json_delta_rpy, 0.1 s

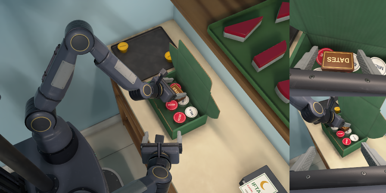R 415 -99 272, 45 72 -52, 87 -48 10, 97. L 612 146 91, 80 10 -59, 13 -99 0, 83. Base. Camera 230 -465 1194, 18 49 -85, 90 -44 -6

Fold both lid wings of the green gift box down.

{"right": {"position": {"x": 18.9, "y": -1.7, "z": -8.7}, "rotation": {"roll": -0.7, "pitch": 0.8, "yaw": 0.4}, "grip": 0.59}, "left": {"position": {"x": 0.4, "y": 9.6, "z": 10.4}, "rotation": {"roll": 0.3, "pitch": 1.8, "yaw": -3.1}, "grip": 0.42}}
